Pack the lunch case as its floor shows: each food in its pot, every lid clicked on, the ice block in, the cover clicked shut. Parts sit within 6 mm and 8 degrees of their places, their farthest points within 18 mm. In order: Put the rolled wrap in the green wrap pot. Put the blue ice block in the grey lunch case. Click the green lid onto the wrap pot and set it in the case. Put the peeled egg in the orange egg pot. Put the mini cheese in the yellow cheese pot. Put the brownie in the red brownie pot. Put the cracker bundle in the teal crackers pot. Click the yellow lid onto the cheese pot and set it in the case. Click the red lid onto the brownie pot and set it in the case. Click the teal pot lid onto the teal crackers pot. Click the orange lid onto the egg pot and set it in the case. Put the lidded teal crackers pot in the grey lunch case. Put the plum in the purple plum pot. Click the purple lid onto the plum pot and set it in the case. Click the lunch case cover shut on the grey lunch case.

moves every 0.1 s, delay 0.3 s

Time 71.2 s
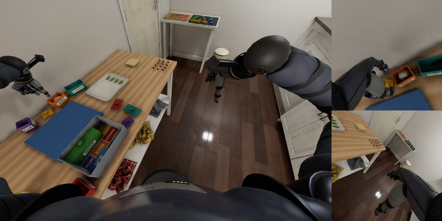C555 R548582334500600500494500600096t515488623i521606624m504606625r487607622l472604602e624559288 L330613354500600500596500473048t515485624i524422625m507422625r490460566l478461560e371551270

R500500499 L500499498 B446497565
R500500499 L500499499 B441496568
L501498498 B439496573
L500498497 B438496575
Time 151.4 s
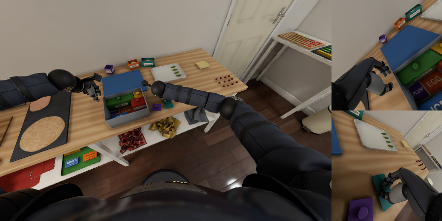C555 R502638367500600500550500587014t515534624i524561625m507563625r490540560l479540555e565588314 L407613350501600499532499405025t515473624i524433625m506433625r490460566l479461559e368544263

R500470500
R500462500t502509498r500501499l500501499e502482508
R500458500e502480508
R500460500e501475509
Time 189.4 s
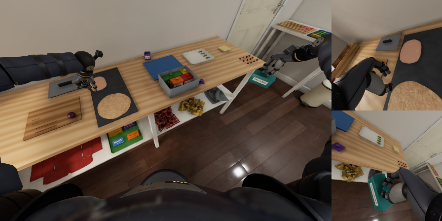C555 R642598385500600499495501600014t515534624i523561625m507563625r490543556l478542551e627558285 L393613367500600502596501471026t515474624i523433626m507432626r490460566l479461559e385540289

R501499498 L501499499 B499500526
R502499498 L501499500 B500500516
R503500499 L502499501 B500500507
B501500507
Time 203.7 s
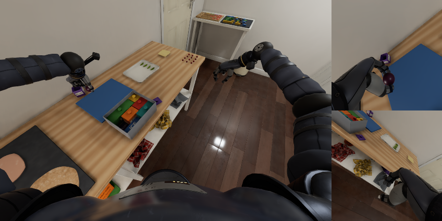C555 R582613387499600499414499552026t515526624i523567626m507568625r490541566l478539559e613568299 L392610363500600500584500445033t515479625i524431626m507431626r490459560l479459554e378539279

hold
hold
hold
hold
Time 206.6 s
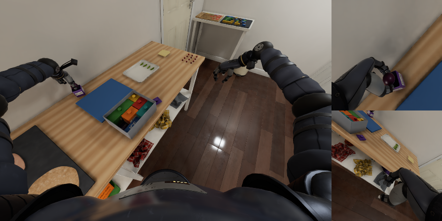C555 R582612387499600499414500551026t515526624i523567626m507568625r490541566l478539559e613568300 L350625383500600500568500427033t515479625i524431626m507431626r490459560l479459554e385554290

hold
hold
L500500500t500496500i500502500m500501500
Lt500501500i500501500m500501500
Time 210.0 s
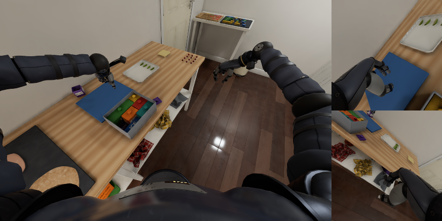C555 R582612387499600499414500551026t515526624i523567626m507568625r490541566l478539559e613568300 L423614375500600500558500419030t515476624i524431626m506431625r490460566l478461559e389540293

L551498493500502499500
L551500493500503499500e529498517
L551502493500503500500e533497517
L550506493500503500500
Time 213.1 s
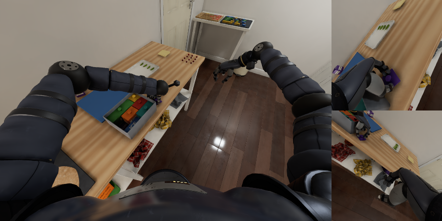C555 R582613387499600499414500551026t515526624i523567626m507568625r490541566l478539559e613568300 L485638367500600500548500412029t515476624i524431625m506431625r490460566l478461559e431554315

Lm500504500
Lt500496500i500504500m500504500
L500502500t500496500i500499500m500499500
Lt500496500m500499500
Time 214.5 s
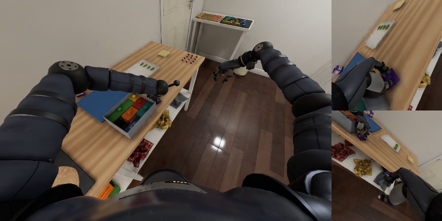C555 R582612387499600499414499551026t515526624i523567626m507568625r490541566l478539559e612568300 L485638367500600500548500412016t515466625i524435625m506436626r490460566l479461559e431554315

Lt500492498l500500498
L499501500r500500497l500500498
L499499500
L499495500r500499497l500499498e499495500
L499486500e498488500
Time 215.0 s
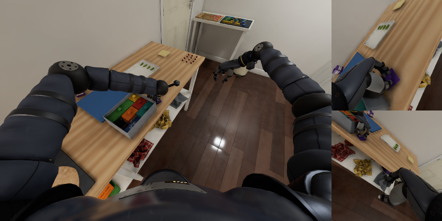C555 R582612387499600499414499551026t515526624i523567626m507568625r490541566l478539559e612568300 L485638367500600500548500412014t515465624i524436625m506437625r490460561l479460555e431554315

L499476500e495484499
L495462501r500499498l500499498e489475497
L488453501500501500500e481471494
L479451502e475471491
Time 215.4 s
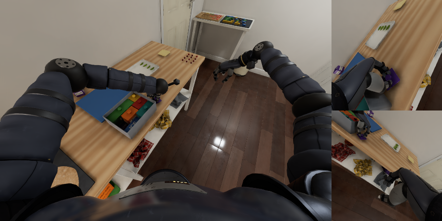C555 R582612387499600499414500551026t515526624i523567626m507568625r490541566l478539559e613568300 L484635367500600500548500412014t515465624i524436625m506437625r490459558l479460553e430551315

L470456503500501500500r499499499e468473487
L461464505e466479485
L455473506500501500500e463485482
L450481506e460491479
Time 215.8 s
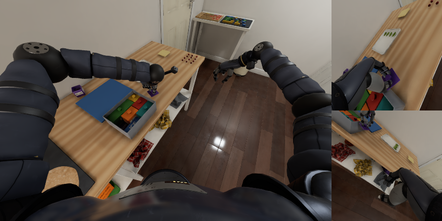C555 R582612387499600499414499551026t515526624i523567626m507568625r490541566l478539559e612568300 L479616368499600500548500412014t515465624i524436625m506437625r490458556l478459551e422540312

L447488506499501500500e462495478
L446494506e465499478
L447498506500501500500e467501477
L447501507
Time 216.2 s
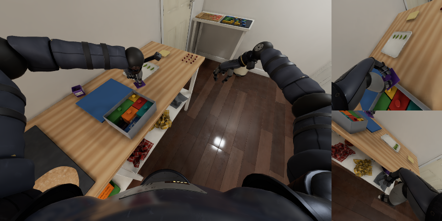C555 R582612387499600499414499551026t515526624i523567626m507568625r490541566l478539559e612568300 L460604370500600500546500411014t515465624i524436625m506437625r490458556l478459551e406533304

L446504507
L446507507
L447508506500501500500e479507480
L447509506e482505481
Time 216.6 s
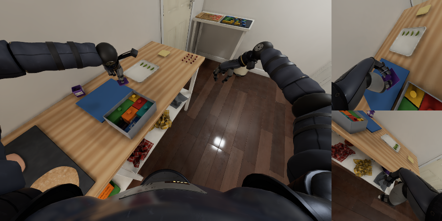C555 R582612387499600499414499551026t515526624i523567626m507568625r490541566l478539559e613568300 L436602372500600500545500411014t515465624i524436625m506437625r490458556l478459551e392533294

L447510506
L447511506500501501500
L447510507
L448510507501501500500e492508491
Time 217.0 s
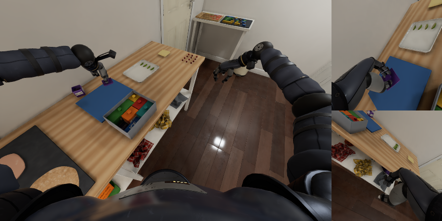C555 R582612387499600499414500551026t515526624i523567626m507568625r490541566l478539559e613568300 L412606375500600499544499410014t515465624i524436625m506437625r490458556l478459551e382537285

L447510506e494507493
L447510506e497508497
L447510506500501500500
L448509507
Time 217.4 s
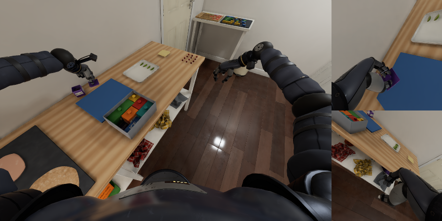C555 R582612387499600499414500551026t515526624i523567626m507568625r490541566l478539559e613568300 L388611378500600499543500410014t515465624i524436625m506437625r490458556l478459551e377542280

L449510506
L459508505500501501500
L470505503
L484502502
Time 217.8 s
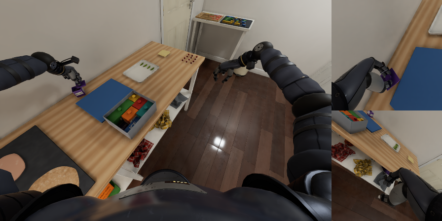C555 R582612387499600499414500551026t515526624i523567626m507568625r490541566l478539559e613568300 L364615380500600499542499409014t515465624i524436625m506437625r490458556l478459551e377547280

L494501501
L499500501
hold
hold
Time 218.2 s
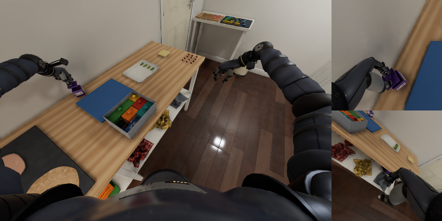C555 R582612387499600499414500551026t515526624i523567626m507568625r490541566l478539559e613568300 L350618381500600499541499409014t515465624i524436625m506437625r490458556l478459551e379552283

L502507501498500504500
L504514503496500508500
L504515503495500508500
L503512502496500506500
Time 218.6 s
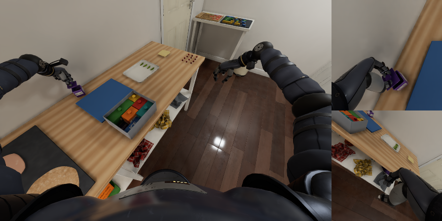C555 R582612387499600499414500551026t515526624i523567626m507568625r490541566l478539559e613568300 L350618382499600499541500409014t515465624i524436625m506437625r490458556l478459551e380552284

L503507501
L503503501
L500502500502500496500
L498503499505500492500
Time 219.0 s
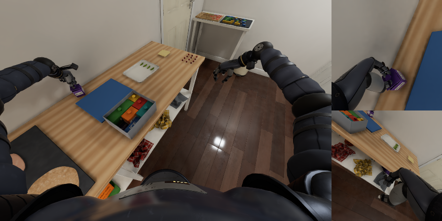C555 R582613387499600499414500551026t515526624i523567626m507568625r490541566l478539559e612568300 L351624382489599493541498409014t515465624i524436625m506437625r490458556l478459551e383554288

L496503497505500492500
L497502498504500494500
hold
L499501499
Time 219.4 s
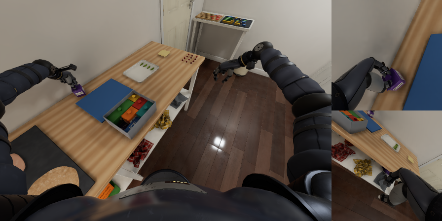C555 R582613387499600499414499551026t515526624i523567626m507568625r490541566l478539559e612568300 L351625383496600497541499409014t515465624i524436625m506437625r490458556l478459551e383556287

hold
hold
hold
L500503500
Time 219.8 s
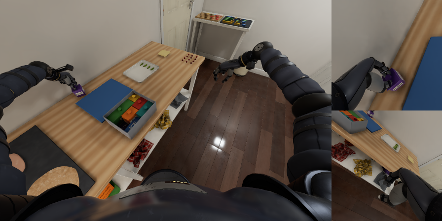C555 R582612387499600499414499551026t515526624i523567626m507568625r490541566l478539559e612568300 L351626382500600500541500409014t515465624i524436625m506437625r490458556l478459551e381557286

L500506500e502499503
L500508500
L500511500
L499513500
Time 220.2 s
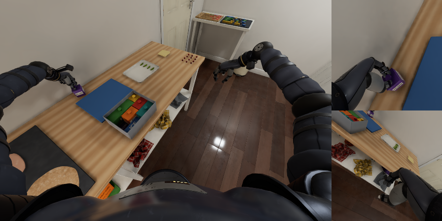C555 R582612387499600499414499551026t515526624i523567626m507568625r490541566l478539559e612568300 L351626383500600500541500409014t515465624i524436625m506437625r490458556l478459551e381557286

L499515500
hold
hold
hold
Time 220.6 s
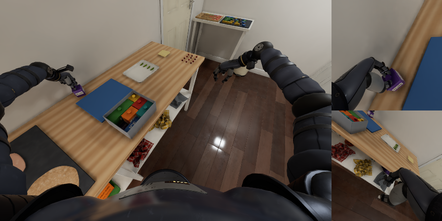C555 R582612387498600499414499551026t515526624i523567626m507568625r490541566l478539559e612568301 L350626383499600501541501409014t515465624i524436625m506437625r490458556l478459551e381556287

hold
hold
L499512500
L499508500
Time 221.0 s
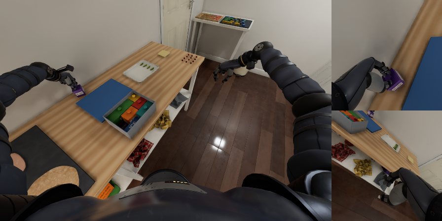C555 R582612387498600499414499551026t515526624i523567626m507568625r490541566l478539559e612568301 L350626383500600501541501409014t515465624i524436625m506437625r490458556l478459551e381557288

L499499500
L501488499500500500500
L511473492501497500500
L523464483501495500500
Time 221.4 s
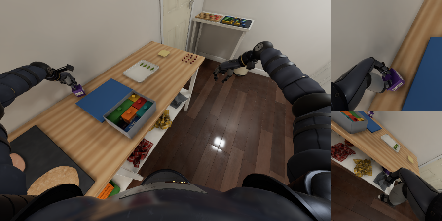C555 R582612387499600499414499551026t515526624i523567626m507568625r490541566l478539559e612568300 L351626383500600500541500409014t515465624i524436625m506437625r490458556l478459551e382556287

L532469476500495500500
L537479473500495500500
L539486472500495500500e488484477
L540489472499495499500e491489481
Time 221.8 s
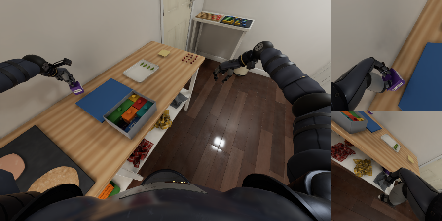C555 R582612387499600499414500551026t515526624i523567626m507568625r490541566l478539559e613568300 L358615378500600501545501411014t515465624i524436625m506437625r490458556l478459551e376548279

L542490471499494499500e493494484
L542490470500494500500
L542490470500495500500
L541490471499495500500
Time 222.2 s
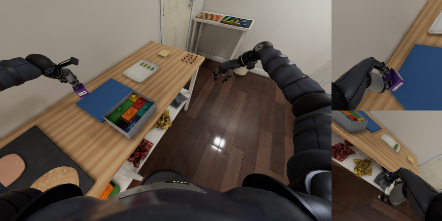C555 R582612387499600499414500551026t515526624i523567626m507568625r490541566l478539559e613568300 L376609365500600501552501415014t515465624i524436625m506437625r490458556l478459551e371542268

L541490471499495499500
L541490471499494499500
L541490471499494500500e504491507
L542490471499495500500e507489512
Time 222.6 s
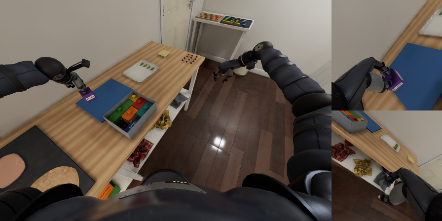C555 R582612387499600499414500551026t515526624i523567626m507568625r490541566l478539559e613568300 L394605353499600501559501419014t515465624i524436625m506437625r490458556l478459551e369541263

L542490471499495500500e509488515
L541491471499495500500
L541492471499495500500
L542493470499494500500
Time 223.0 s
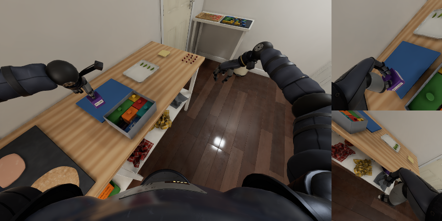C555 R582613387499600499414500551026t515526624i523567626m507568625r490541566l478539559e613568300 L412600340500600502566502425014t515465624i524436625m506437625r490458556l478459551e370538265

L542497470499494500500
L541503472498495500500e528488535
L530510480498496500500
L518515488499497500500
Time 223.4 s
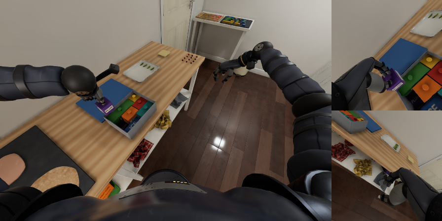C555 R582612387499600499414500551026t515526624i523567626m507568625r490541566l478539559e613568300 L431597327499600502572502431014t515465624i524436625m506437625r490458556l478459551e376533275

L508512494
L502506498
hold
hold
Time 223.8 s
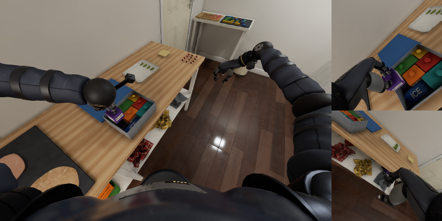C555 R582613387499600499414499551026t515526624i523567626m507568625r490541566l478539559e612568300 L442601319499600501576502435014t515465624i524436625m506437625r490458556l478459551e385531287

hold
hold
hold
L500505500500499499500
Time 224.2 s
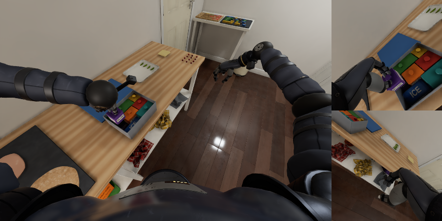C555 R582612387499600499414500551026t515526624i523567626m507568625r490541566l478539559e613568300 L442602319499600501576501435014t515465624i524436625m506437625r490458556l478459551e386532288

L500510500
L499513499499500499500
L499514498
L498514497
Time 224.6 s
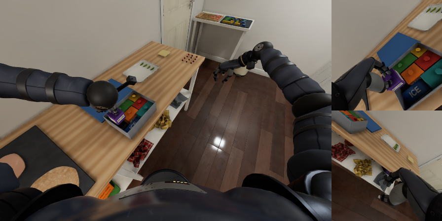C555 R582612387499600499414500551026t515526624i523567626m507568625r490541566l478539559e613568300 L442604320500600501576500436014t515465624i524436625m506437625r490458556l478459551e386532288

L499512497
L500509499
L500507500e504501503
L500504500
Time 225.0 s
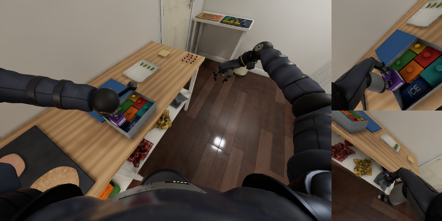C555 R582612387499600499414500551026t515526624i523567626m507568625r490541566l478539559e613568300 L442610319501600500576499435014t515465624i524436625m506437625r490458556l478459551e386536289

L500501499
hold
hold
hold
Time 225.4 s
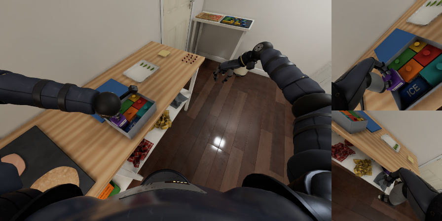C555 R582613387499600499414500551026t515526624i523567626m507568625r490541566l478539559e613568300 L442613319501600500576499435014t515465624i524436625m506437625r490458556l478459551e387537290

L500506500
L500513500
L500519500
L500521500
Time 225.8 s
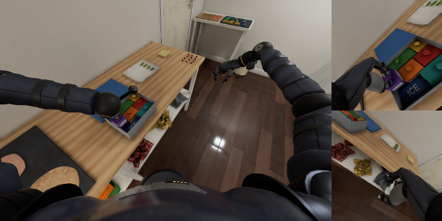C555 R582613387499600499414500551026t515526624i523567626m507568625r490541566l478539559e613568300 L442613318501600500576500435014t515465624i524436625m506437625r490458556l478459551e386537290

L500518500
L500513500
L500509500
L500506499
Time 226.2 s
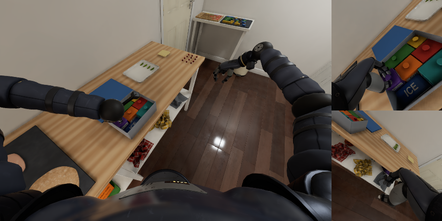C555 R582613387499600499414500551026t515526624i523567626m507568625r490541566l478539559e613568300 L442622318501600500576499435014t515465624i524436625m506437625r490458556l478459551e388542292

L500503500e503498502
Le501497501
hold
hold
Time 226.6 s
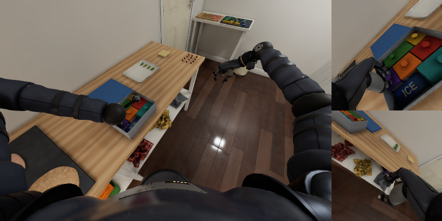C555 R582613387499600499414500551026t515526624i523567626m507568625r490541566l478539559e613568300 L442625319501600500576500435014t515465624i524436625m506437625r490458556l478459551e388545293

Lt500494498i500503499m500503499
L500500500t500498500i500501500m500501500
Lt500501500i500499500m500499500
L500499500t500502500i500498500m500498500
L500497500t500504500i500496500m500496500
L500493500t500504500i500496500m500496500
L500485499t500504500i500498500r500500501
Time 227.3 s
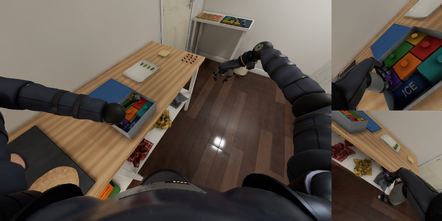C555 R582612387499600499414500551026t515526624i523567626m507568625r490541566l478539559e613568300 L442625319501600500576499435016t515466624i524435625m506436625r490458556l478459551e388544293

L500480499t500504500i500501500m500500499r500502503l501502503
L500486500m500501500r500502506l501502505
Lr500501504l500501504
Ll500500505
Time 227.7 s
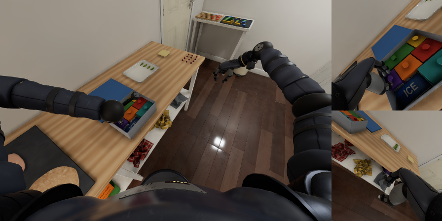C555 R582612387499600499414500551026t515526624i523567626m507568625r490541566l478539559e613568300 L442620318501600500576499435024t515471624i524431625m506432625r490458556l478459551e388542292

L500500500r500500502
L499498500l501500503
L494493503t500501500r500500502
L486489505r500500502
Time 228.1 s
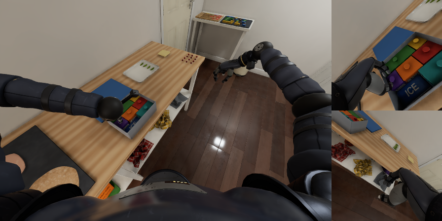C555 R582612387499600499414500551026t515526624i523567626m507568625r490541566l478539559e613568300 L442618319501600500576499435025t515473624i524433625m506433625r490459561l478461557e387540291

L469491504500499500500r500500502l500500501e477494471
L454496501r500500502e466499455
L448501496500499500500r500500502
L448503494501498500500e465519441
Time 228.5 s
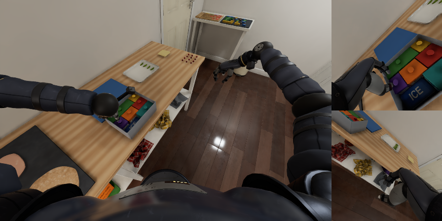C555 R582613387499600499414499551026t515526624i523567626m507568625r490541566l478539559e612568300 L437615320501600500576499435026t514474624i524433625m506433625r490460564l479461559e384539288

L448503492
L449504491500499501500
L450503489500499501500
L449503487
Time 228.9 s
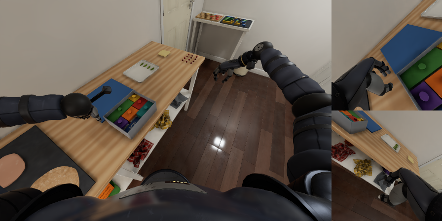C555 R582613387499600499414499551026t515526624i523567626m507568625r490541566l478539559e613568300 L415615318501600500578499437026t514474624i524433625m506433625r490460566l478461560e369543265

L450503485500499500500
L451503483500498500500
L451503481
L452503480
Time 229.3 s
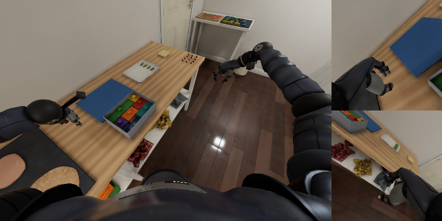C555 R582613387499600499414499551026t515526624i523567626m507568625r490541566l478539559e612568300 L392617313501600500578500438026t514474624i524433625m506433625r490460566l478461560e363551237

L453503478500499501500
L454503477e512510461
L454503476500499500500e513509465
L455503474e514508468
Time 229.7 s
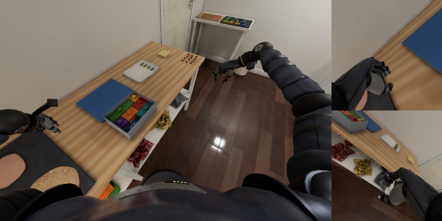C555 R582613387499600499414499551026t515526624i523567626m507568625r490541566l478539559e613568300 L370618304501600500580499439026t514474624i524433625m506433625r490460566l478461560e365558214

L456503473501499500500
L456503472500498501500
L457503472e510501482
L457503472500499500500e509502485
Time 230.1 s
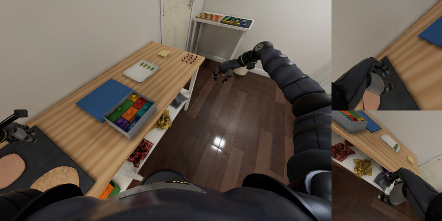C555 R582612387499600499414500551026t515526624i523567626m507568625r490541566l478539559e613568300 L350620292501600500580499440026t514474624i524433625m506433625r490460566l478461560e371561198

L457504471e508501487
L458504469500499500500e506498490
L458504469500498501500e505498492
L459504469500498501500e502500497
